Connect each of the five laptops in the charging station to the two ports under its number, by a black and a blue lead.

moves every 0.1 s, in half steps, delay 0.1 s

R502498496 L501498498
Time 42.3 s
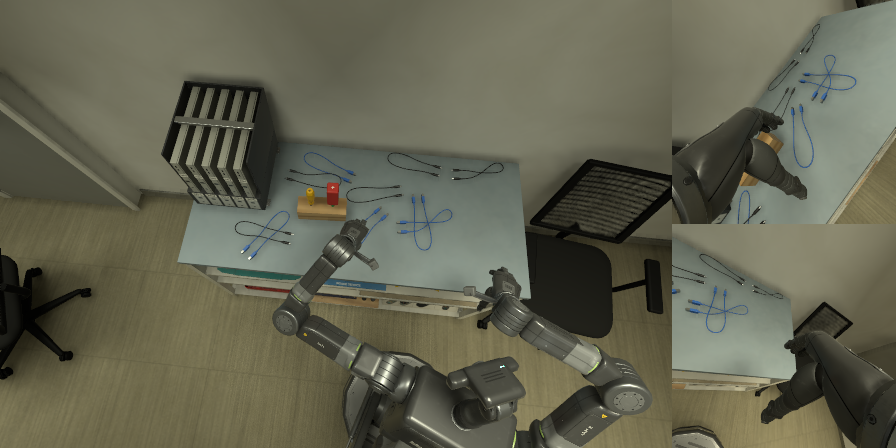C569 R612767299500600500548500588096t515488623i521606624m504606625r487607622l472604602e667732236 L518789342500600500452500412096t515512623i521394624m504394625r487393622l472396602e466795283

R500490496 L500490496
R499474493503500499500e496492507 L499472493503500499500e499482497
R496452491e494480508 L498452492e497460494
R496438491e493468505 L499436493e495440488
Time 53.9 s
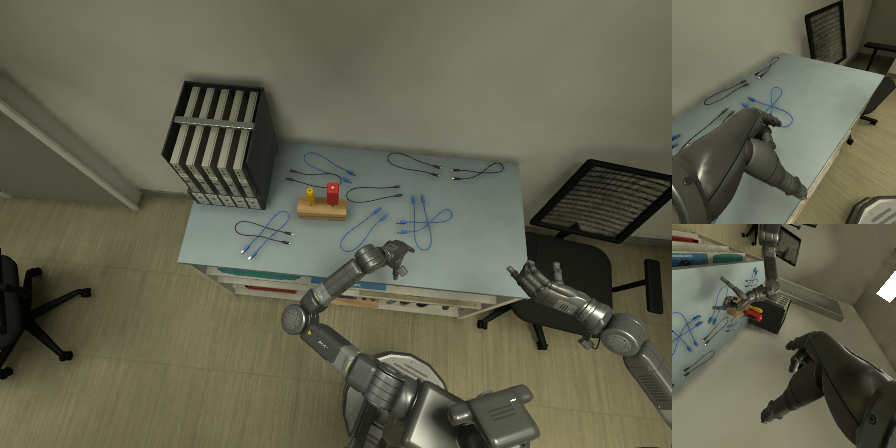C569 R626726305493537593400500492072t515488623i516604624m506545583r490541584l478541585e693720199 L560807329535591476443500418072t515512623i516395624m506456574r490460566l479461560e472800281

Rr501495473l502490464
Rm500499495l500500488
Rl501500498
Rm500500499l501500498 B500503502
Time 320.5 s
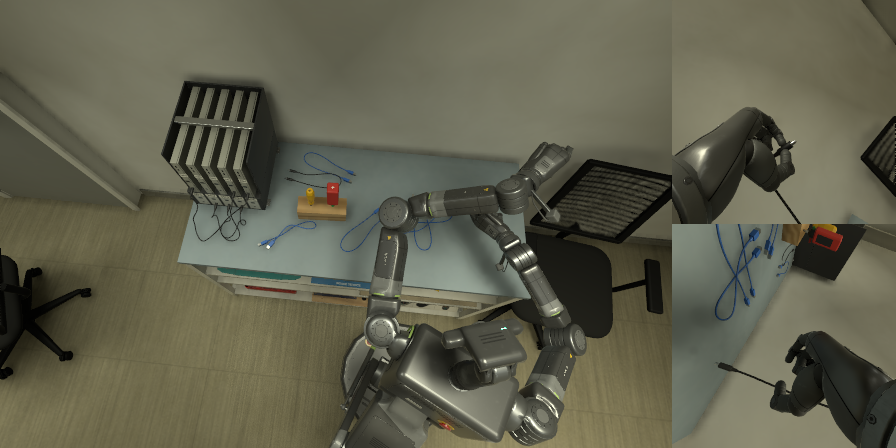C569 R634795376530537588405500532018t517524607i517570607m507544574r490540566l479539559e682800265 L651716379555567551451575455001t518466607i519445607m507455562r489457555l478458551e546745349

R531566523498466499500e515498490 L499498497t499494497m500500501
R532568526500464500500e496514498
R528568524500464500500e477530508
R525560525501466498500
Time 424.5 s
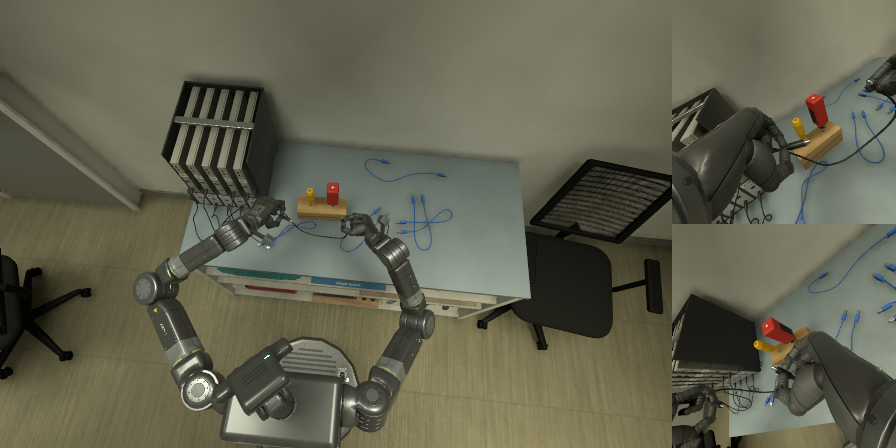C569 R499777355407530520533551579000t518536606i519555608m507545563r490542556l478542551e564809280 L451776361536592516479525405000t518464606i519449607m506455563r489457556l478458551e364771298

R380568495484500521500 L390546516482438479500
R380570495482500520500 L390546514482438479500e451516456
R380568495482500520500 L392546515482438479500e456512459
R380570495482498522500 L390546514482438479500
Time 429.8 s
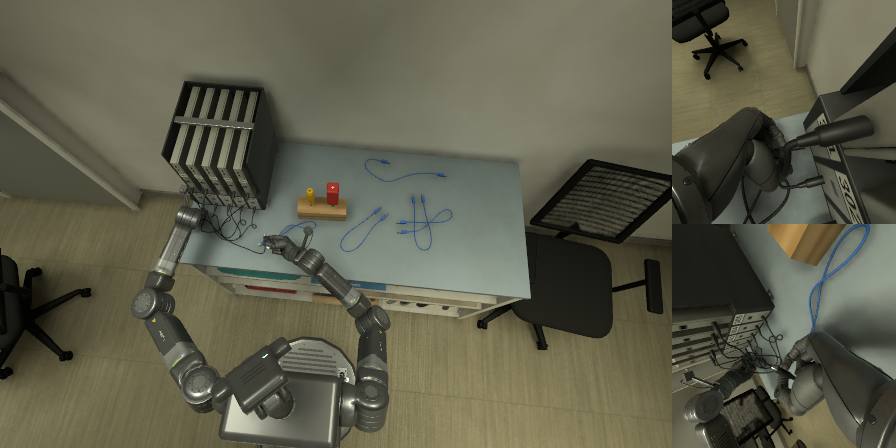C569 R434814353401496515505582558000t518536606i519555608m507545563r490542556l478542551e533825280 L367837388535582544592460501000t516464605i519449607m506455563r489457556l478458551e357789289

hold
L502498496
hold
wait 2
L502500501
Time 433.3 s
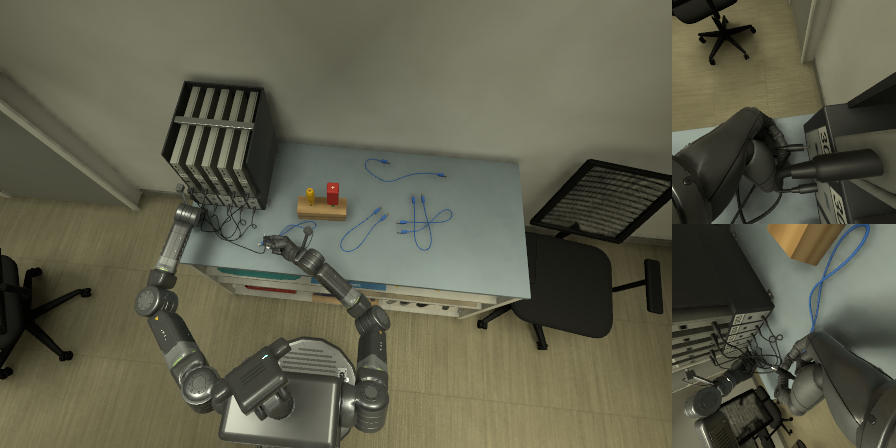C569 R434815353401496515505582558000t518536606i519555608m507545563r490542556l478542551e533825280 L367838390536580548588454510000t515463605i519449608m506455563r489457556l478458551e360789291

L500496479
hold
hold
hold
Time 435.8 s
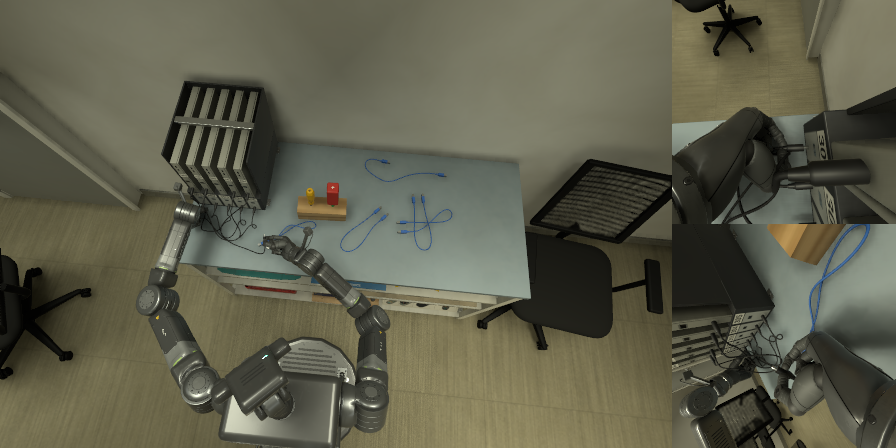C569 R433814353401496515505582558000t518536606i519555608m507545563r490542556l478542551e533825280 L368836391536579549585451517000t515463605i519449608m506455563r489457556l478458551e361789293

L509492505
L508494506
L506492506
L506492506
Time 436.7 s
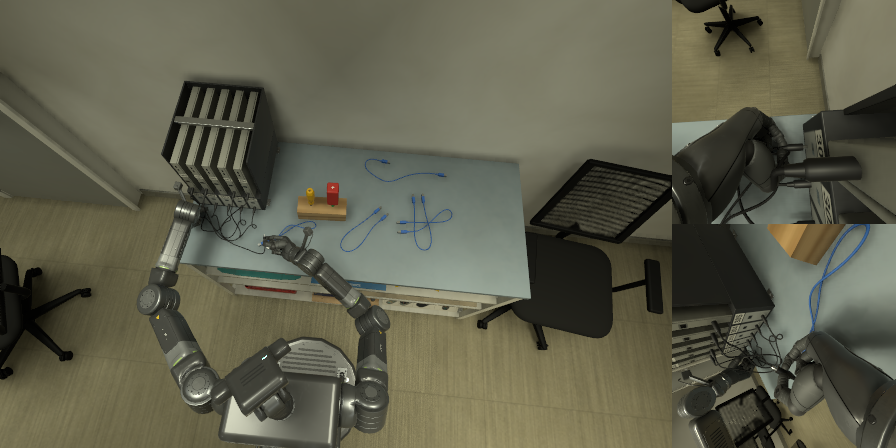C569 R434814353401496515505582558000t518536606i519555608m507545563r490542556l478542551e533825280 L368836391536579549585451517000t515463604i519449608m506455563r489457556l478458551e362789293

L502498488
L500496482
L500496479t503493498i502509495m500500499r500500499
L500496484t502495499i501507496
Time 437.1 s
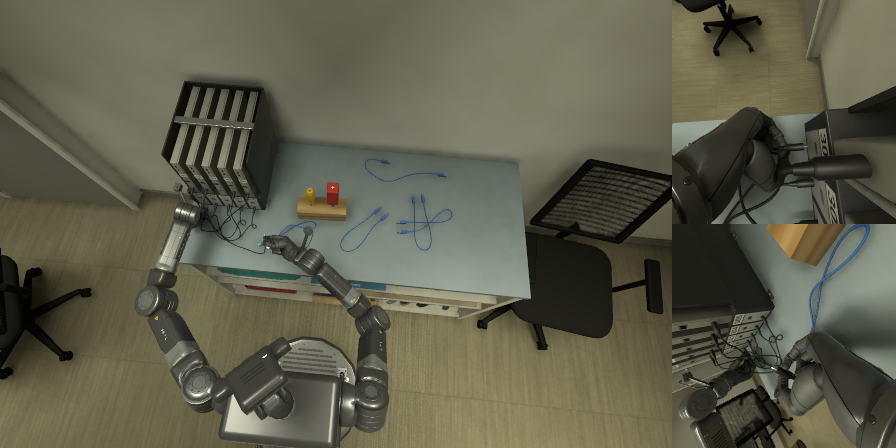C569 R434814353401496515505582558000t518536606i519555608m507545563r490542556l478542551e533825280 L368836389536579549585451516000t516463605i519449608m506455563r489457556l478458551e359789291

hold
hold
hold
L501502498
L501508498501502503500
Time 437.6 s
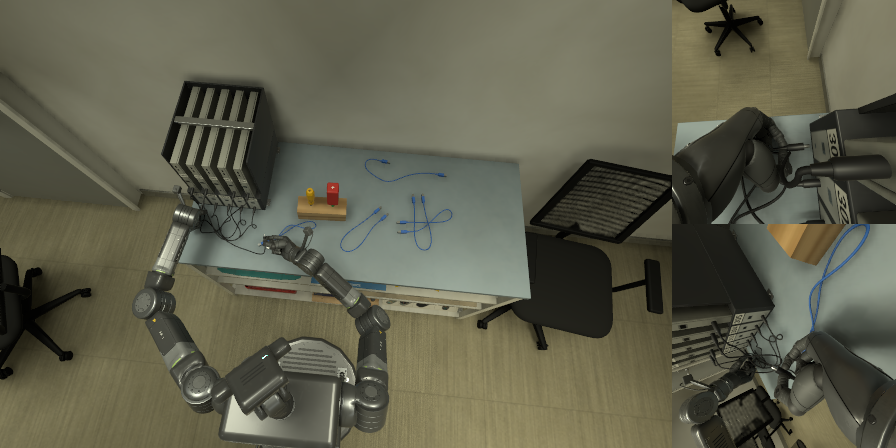C569 R434815353401496515505582558000t518536606i519555608m507545563r490542556l478542551e533825280 L367836388536579549585451516000t516464605i519448609m506455562r490457556l478458551e359789290

L502512496501504503500
L502510496501506503500
L502506496
hold
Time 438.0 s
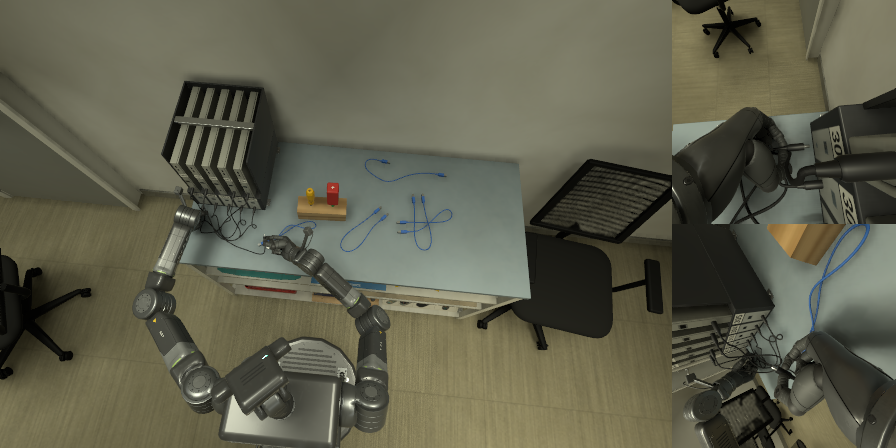C569 R434815353401496515505582558000t518536606i519555608m507545563r490542556l478542551e533825280 L367838387537579548586452514000t516464605i519448609m506455562r490457556l478458551e358790289

hold
hold
L500494500
L501492503501498503500
L503490504
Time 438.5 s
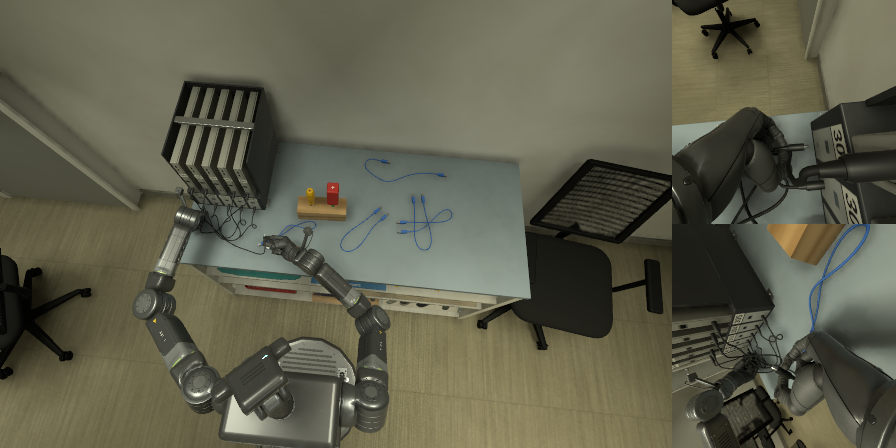C569 R434815353401496515505582558000t518536606i519555608m507545563r490542556l478542551e533825280 L367838388537579548587452514000t516464605i519448609m506455562r490457556l478458551e359790290

L504492502
L502492501
hold
hold
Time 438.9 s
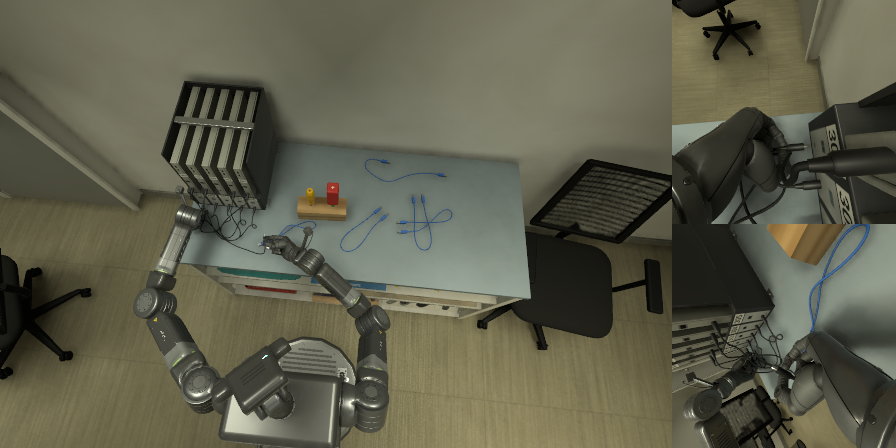C569 R434815353401496515505582558000t518536606i519555608m507545563r490542556l478542551e533825280 L368838388535580549587453514000t516464605i519448609m506455562r490457556l478458551e359790290

hold
L501498503
L500498504
L501498507
L503496506501500498500
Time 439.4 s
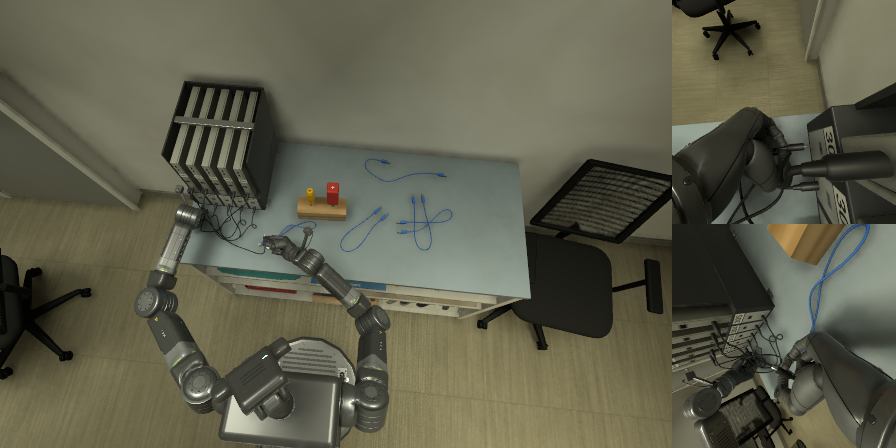C569 R434815353401496515505582558000t518536606i519555608m507545563r490542556l478542551e533825280 L367838390536580549587453514000t516464605i519448609m506455562r490457556l478458551e360790291

L503496506
L503496504
L503494504
L503492504t503494498i502508495
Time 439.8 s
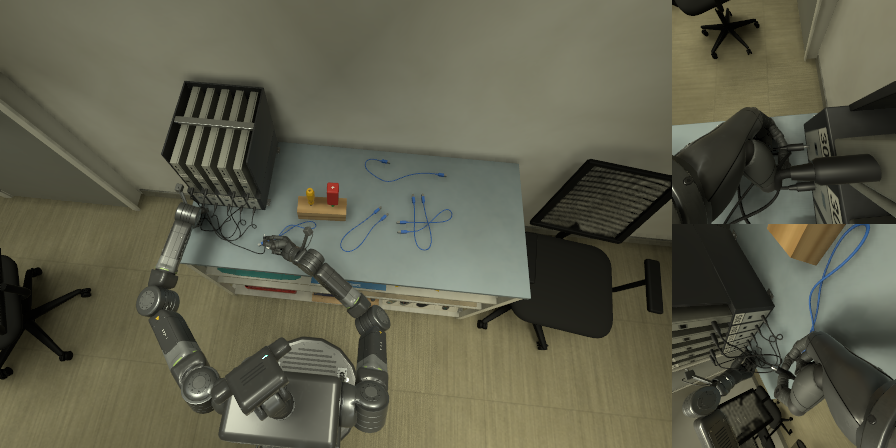C569 R433814353401496515505582558000t518536606i519555608m507545563r490542556l478542551e533825280 L367838391536579549586452514000t515464605i519448609m506455562r490457556l478458551e361790292

L503492504t503492497i502509494
L503492504t503491496i502510493
L504490505t503490495i502511492
L504490505t503489495i502512492
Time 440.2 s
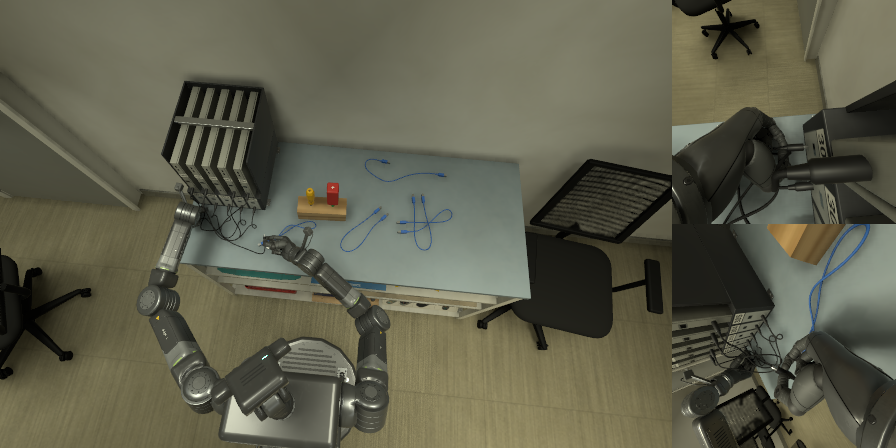C569 R433814353401496515505582558000t518536606i519555608m507545563r490542556l478542551e533825280 L367837391536579549587452514000t515463605i520448608m506455562r490457556l478458551e362789293

L504492505500500500500i502512492
hold
hold
hold
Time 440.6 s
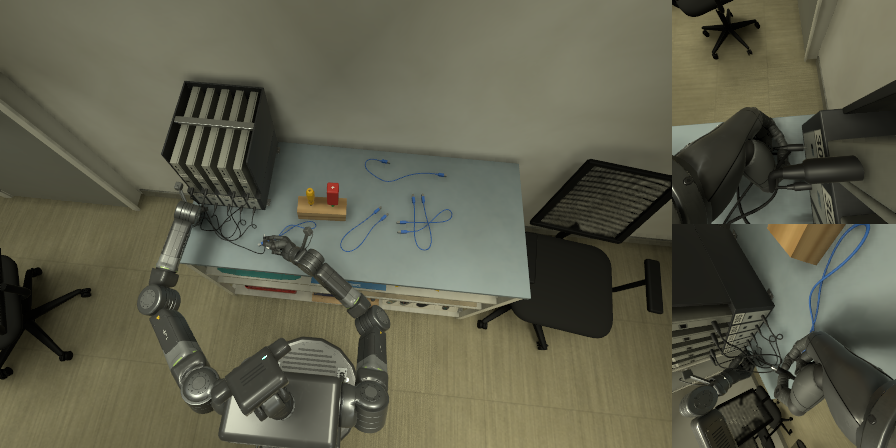C569 R434814353401496515505582558000t518536606i519555608m507545563r490542556l478542551e533825280 L367836391536580549586452515000t515463605i519449608m506455562r490457556l478458551e362789293

L506492506
L508490506
L510492507
L510494507
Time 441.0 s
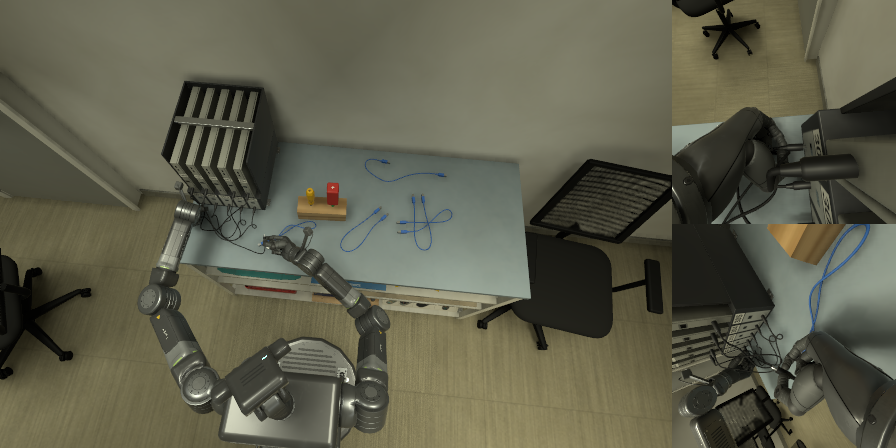C569 R433814353401496515505582558000t518536606i519555608m507545563r490542556l478542551e533825280 L368836391536580549586452515000t515463604i519448608m506455562r490457556l478458551e362789293

hold
L508492506
hold
hold
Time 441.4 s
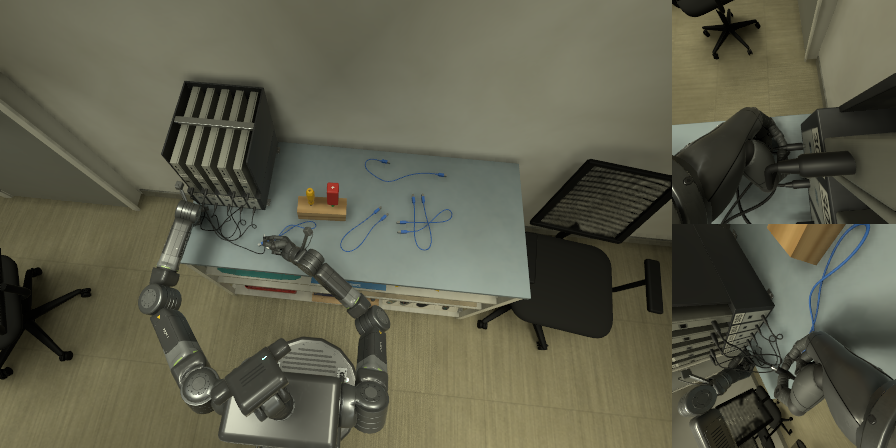C569 R433814353401496515505582558000t518536606i519555608m507545563r490542556l478542551e533825280 L368836392536580549586452515000t515463604i519448608m506455562r490457556l478458551e363789294

hold
L510494512
L512494520
L513494523
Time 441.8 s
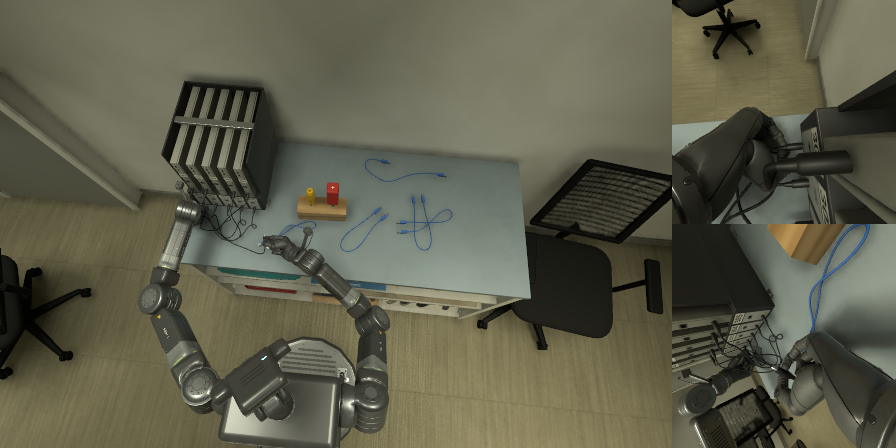C569 R433814353401496515505581558000t518536606i519555608m507545563r490542556l478542551e533825280 L368836392536580549586452515000t514462604i519448608m506455562r490457556l478458551e364789294

L515492524
L514492521
hold
L508492511
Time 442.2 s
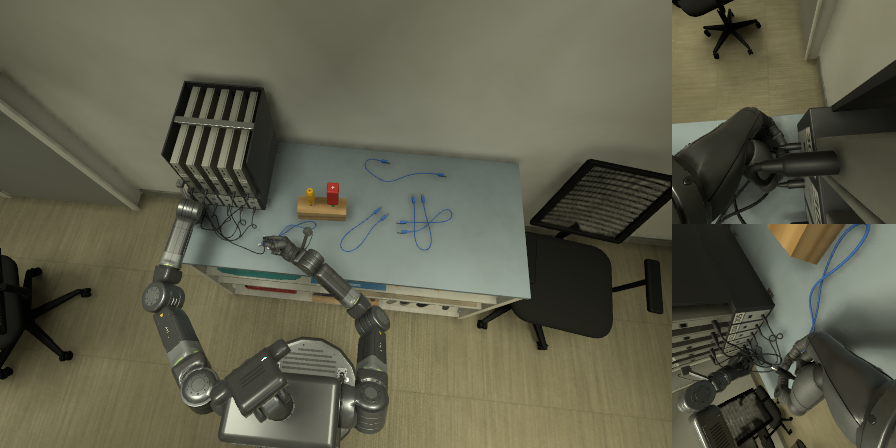C569 R433814352401496515505581558000t518536606i519555608m507545563r490542556l478542551e533825281 L368836393535580549586452516000t513461604i519447608m506455562r490457556l478458551e366789296

L505492503
L501494498e489492494
L499494493
hold
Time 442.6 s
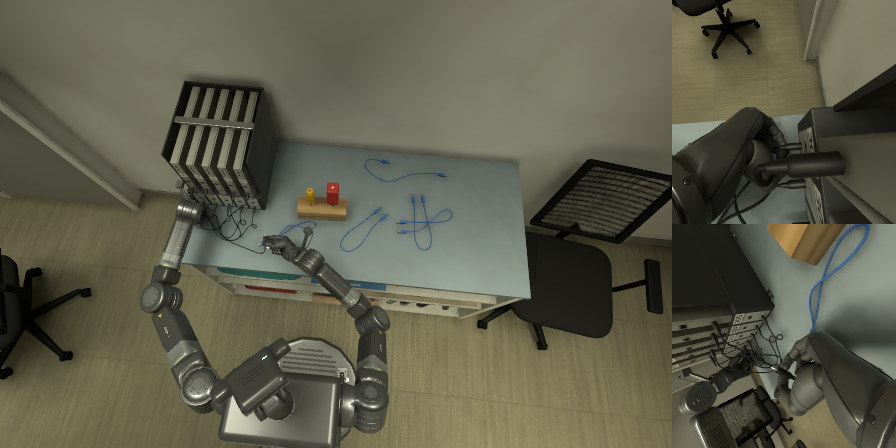C569 R434814353401496515505582558000t518536606i519555608m507545563r490542556l478542551e533825280 L368836393536579549586452515000t514462604i519448608m506455562r490457556l478458551e363788294

L502494496
hold
hold
hold
R491480500490496510500 Lt503493497i502510493m500500501r500500501l500500501
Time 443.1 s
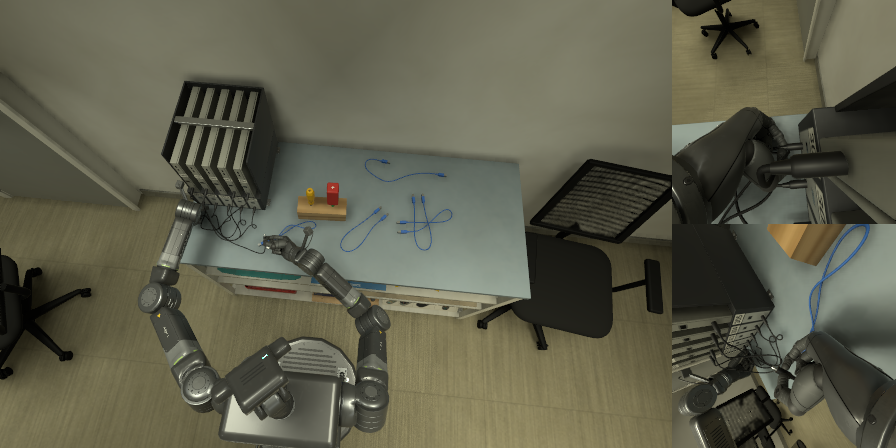C569 R434815353401496515505582558000t518536606i519555608m507545563r490542556l478542551e533825280 L368836393536579549586452514000t515462604i519448608m506455562r490457556l478458551e363788294

R479458500479492523500 Lt503501501i500499497m500500502r500501502l500500503
R464430503468486539500 Lt502510502i498487499m500501506r500502505l501502506
R455416503461484547500 Lt502513502i498483499m500501511r500502508l501503507
R451408503456482553500e447470526 Lt501514502i498484500r500502507l501502505
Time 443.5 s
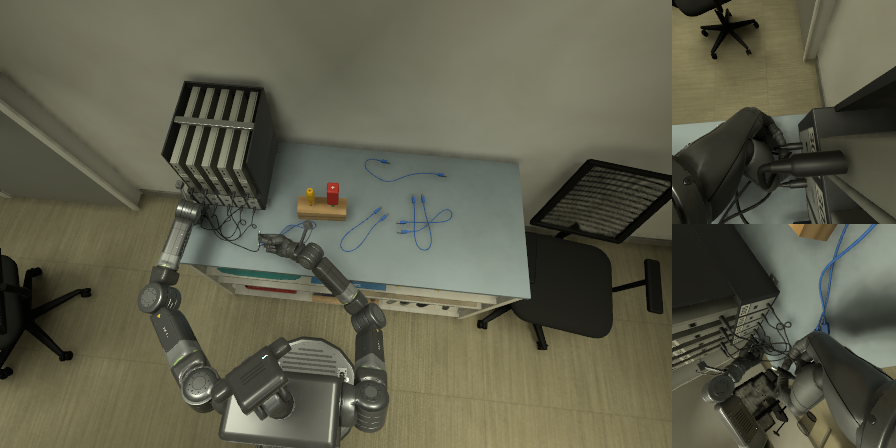C569 R426801354404473509478590537000t518536606i519555608m507545563r490542556l478542551e527822283 L368836393536579549586452514012t517472606i518434607m506457571r490459562l479461557e363788294

R452408501455482551500e461460531 Lt500507501i499492500l501501503
R461422502463486544500e475460530 Lt500502500r500500502l500500502
R470440500471490532500e482470522 Lm500500501
R485466499483494518500e487484511 Li500501500r500500501
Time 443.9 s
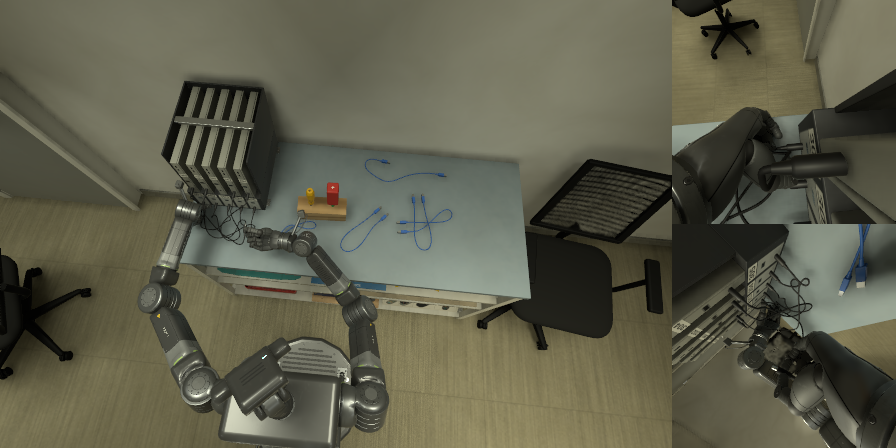C569 R420788354412453510454588515000t518536606i519555608m507545563r490542556l478542551e521816288 L368836393536579549586452514018t517476607i517429607m506457574r490460565l478461560e363788294

R495484497e493492505
Re497498501 L501496498
R502498496502500501500
hold
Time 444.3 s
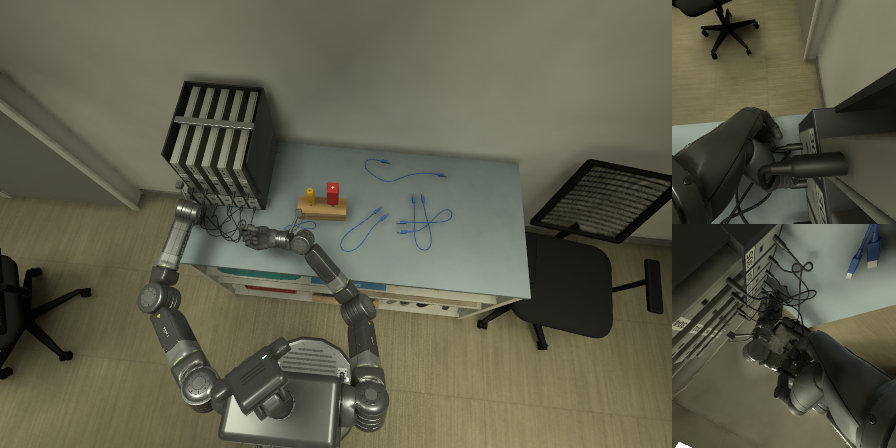C569 R419786354414450510451586512000t518536606i519555608m507545563r490542556l478542551e520815289 L368836393536579549586452514018t517476607i517430607m506457574r490460566l478461560e363788294

hold
hold
L503498499
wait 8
Lm500499501
hold
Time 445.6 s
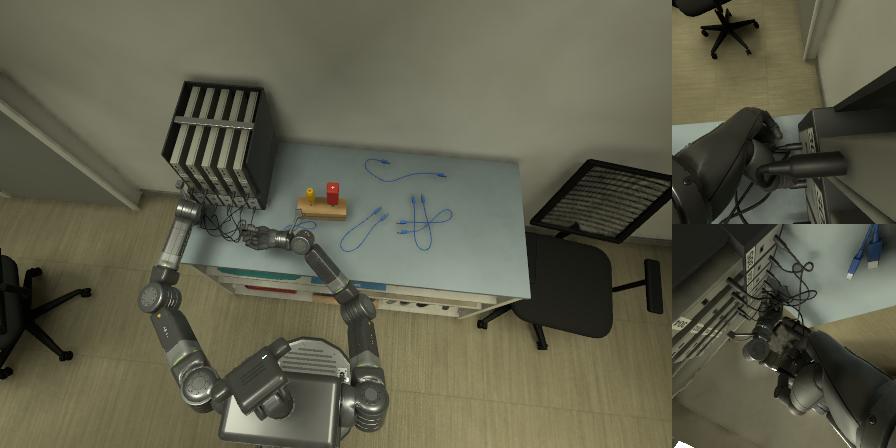C569 R419786354414450510451586512000t518536606i519555608m507545563r490542556l478542551e520815289 L368836393536579549586452514018t517476607i517430607m506456574r490460566l478461560e363788294

hold
hold
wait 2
L498488492
L492474482m500501500
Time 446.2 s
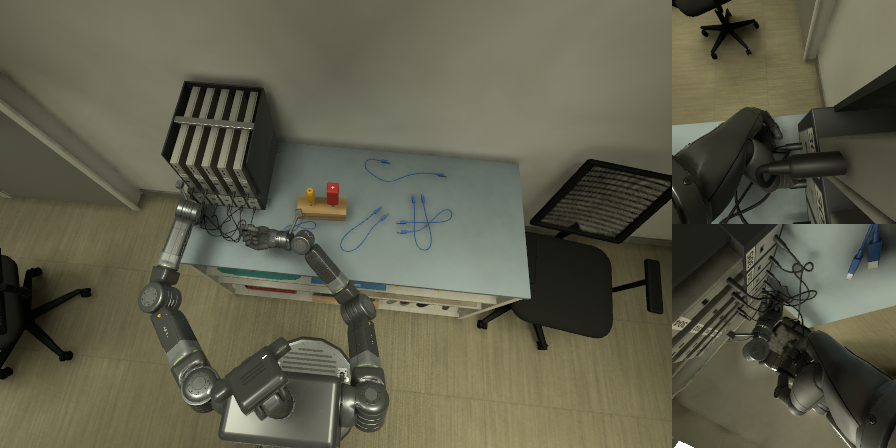C569 R419786354414450510451586512000t518536606i519555608m507545563r490542556l478542551e520815289 L368835392536580549587452514018t517476607i517430607m506456575r490460566l478461560e363788294

L484456466501504503500
L479442450503510504500
L480436428507522508500
L485434408511536513500
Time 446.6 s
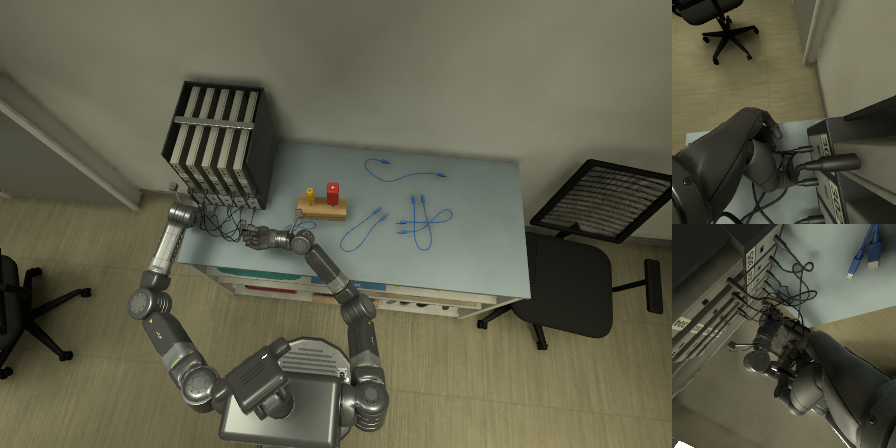C569 R419786354414450510451586512000t518536606i519555608m507545563r490542556l478542551e520815289 L364827384537580548588454508018t517476607i517430607m506457575r490460566l478461560e353785286

L500430398512542511500
L516424398511540501500
L541418411508530486500
L566412424502520471500
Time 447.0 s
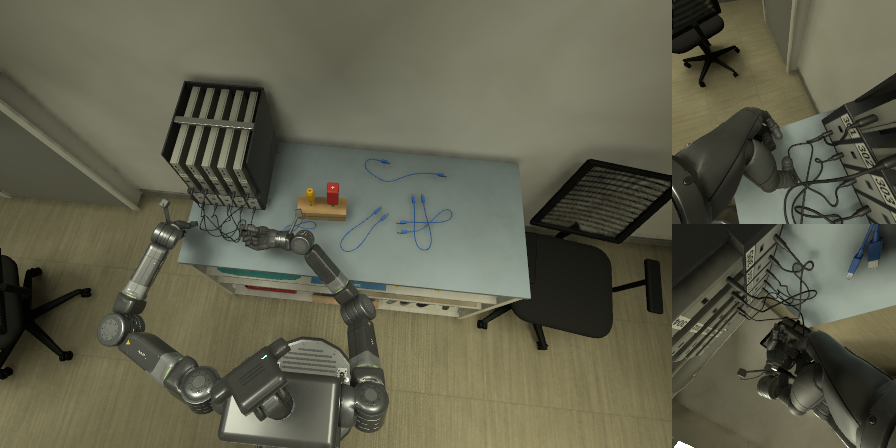C569 R419786354414450510451586512000t518536606i519555608m507545563r490542556l478542551e520815289 L366813365546577544588456483018t517476607i517430607m506457575r490460566l478461560e339780267

L583408438498510461500
L593406445495506454500e491476486
L594406448494504452500
L596406447492504451500
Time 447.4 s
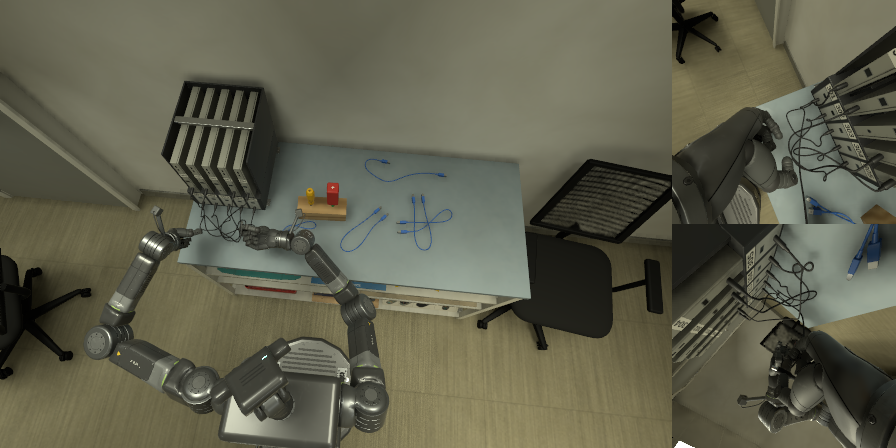C569 R419786354414450510451586512000t518536606i519555608m507545563r490542556l478542551e520815289 L383796354567562540573434480018t517476607i517430607m506457575r490460566l478461560e337775263

L598412448493502453500
L599424455493502458500
L599456471495502468500
L597488488498502478500
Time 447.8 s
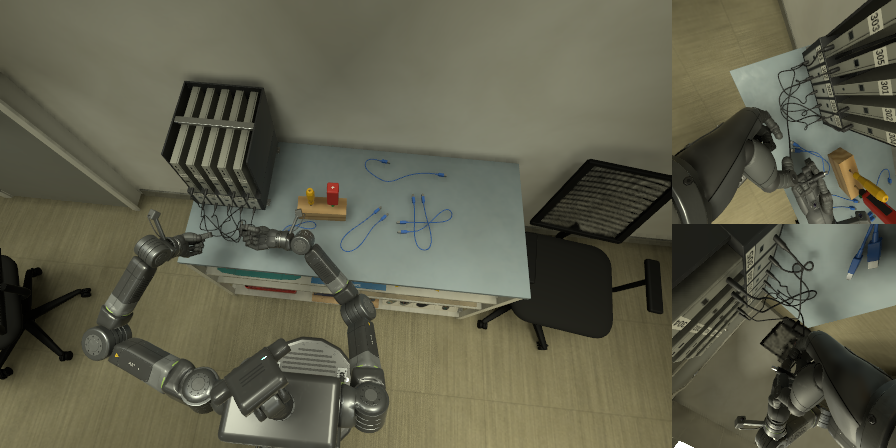C569 R419786354414450510451586512000t518536606i519555608m507545563r490542556l478542551e520815289 L404782345582543537551416483018t517476607i517430607m506457575r490460566l478461560e337774265

L583512501
L563520504
L538514502
hold
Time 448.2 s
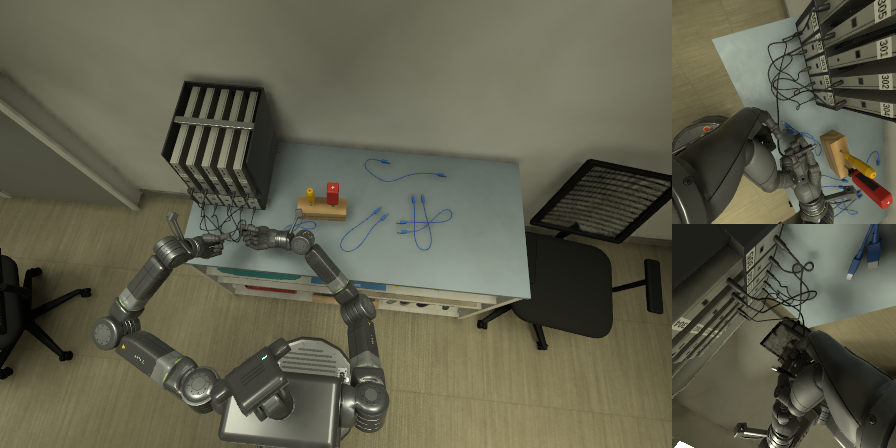C569 R419786354414450510451586512000t518536606i519555608m507545563r490542556l478542551e520815289 L415785346584540537549414483018t517476607i517430607m506457575r490460566l478461560e341777271

hold
hold
hold
L526506507501490498500e507500513
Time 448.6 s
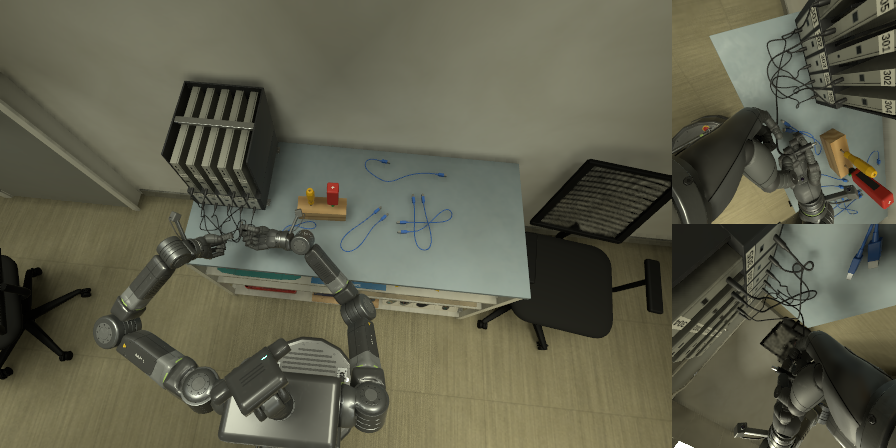C569 R419786354414450510451586512000t518536606i519555608m507545563r490542556l478542551e520815289 L415785346584540537549414483018t517476607i517430607m506457575r490460566l478461560e341777271

L546516511501482498500
L553518515501484498500
L539512512
L521506507
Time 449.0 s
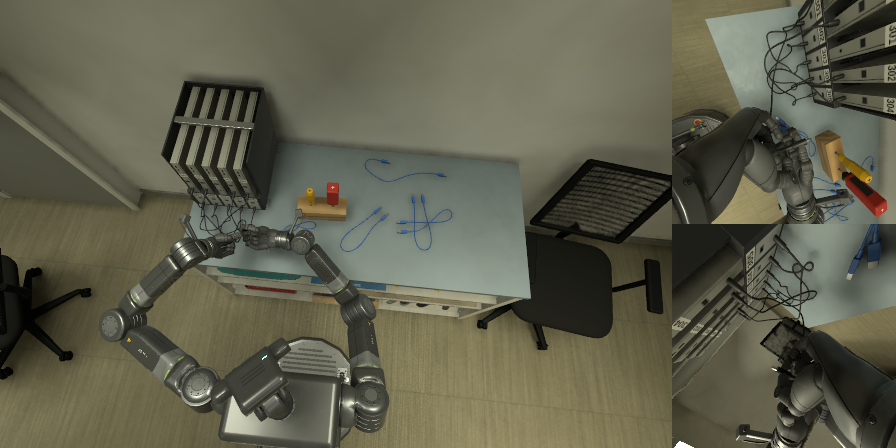C569 R419786354414450510451586512000t518536606i519555608m507545563r490542556l478542551e520815289 L423788350581539544549414487018t517476607i517430607m506457575r490460566l478461560e344779277

L510502503
L504500500
hold
L504498497500498500500m500499499
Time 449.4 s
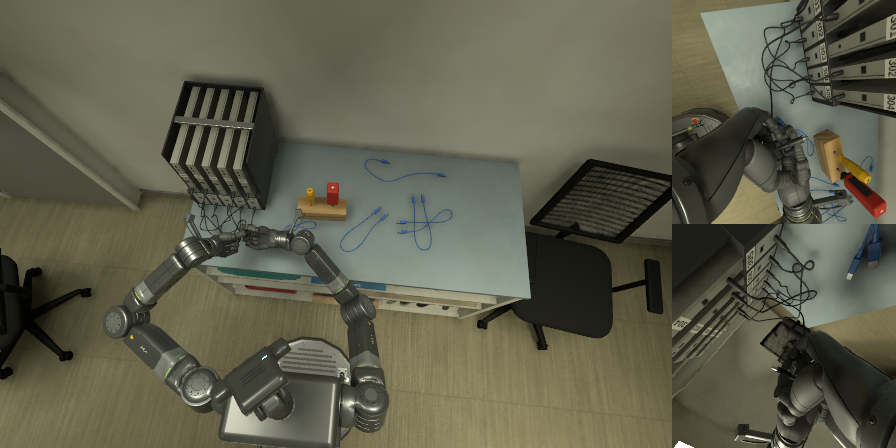C569 R419786354414450510451586512000t518536606i519555608m507545563r490542556l478542551e520815289 L424789350581539544549414487018t517476607i517430607m506457575r490460566l478461560e345779278

hold
hold
hold
Lt501495500i501505501
Lm500501501
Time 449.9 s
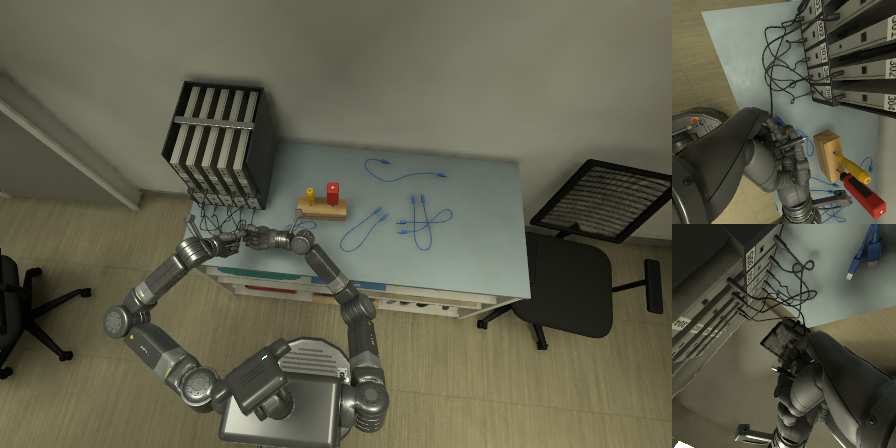C569 R419786354414450510451586512000t518536606i519555608m507545563r490542556l478542551e520815289 L424789350580539545549414487015t517474607i517432608m506456574r490460566l478461560e345779278

Li500505500
Li500506500
Lt500499500
Lt500498500i501505500
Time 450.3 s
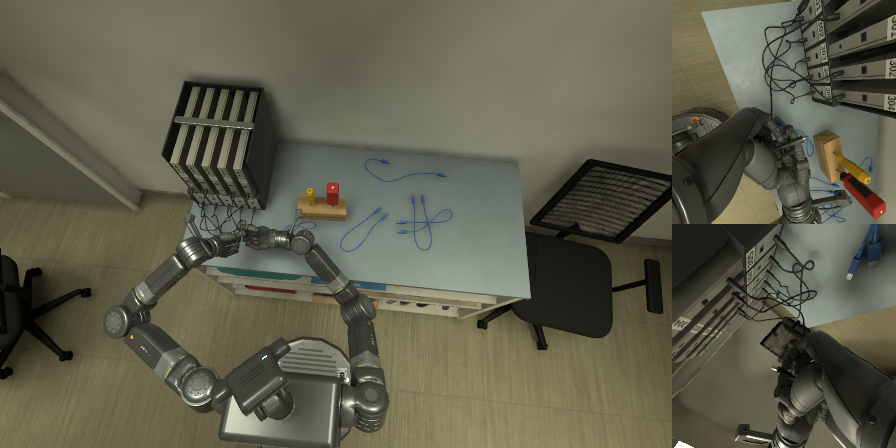C569 R419786354414450510451586512000t518536606i519555608m507545563r490542556l478542551e520815289 L424789350580539545549414487008t518471607i518438608m506457575r490460566l478461560e345779278

Lt500497500i501506500
Lt500496500i501506500
Lt500496500i501506500
Lt500496499i500503499
